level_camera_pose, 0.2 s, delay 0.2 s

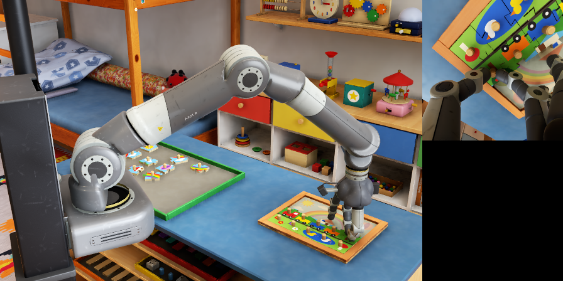R 382 808 1230, 0 100 0, -4 0 100, 6, tips 0 -15 175, 30 95 176, 0 14 177, -30 95 176. Base. Camera 845, -1 39 92, 100 2 0
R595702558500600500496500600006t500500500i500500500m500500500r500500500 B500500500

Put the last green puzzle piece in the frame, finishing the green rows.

R596702558500600500497500600008t500498500m500501500
